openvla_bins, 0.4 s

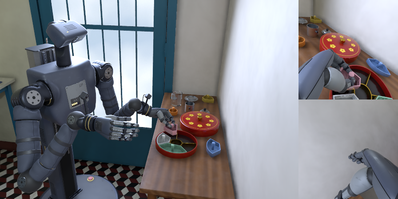R -64 87 949, 96 1 29, 28 17 -94, 96, tips 15 -12 123, 21 106 124, 4 106 125, -13 107 122, -28 104 102. L 119 132 1359, 61 75 -25, -68 32 -66, 4, tips 15 -32 124, 16 -58 125, 7 -45 63, -10 -43 56, -21 -40 52. Camera 786, 1 -90 -43

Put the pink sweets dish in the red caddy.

128 128 128 128 128 128 255 128 128 128 128 128 128 128 128 128 128 128 128 128 128 128 128 136 132 129 133 135 0 128 128 128 128 128 128 128 128 128 128 128 128 128 128 128
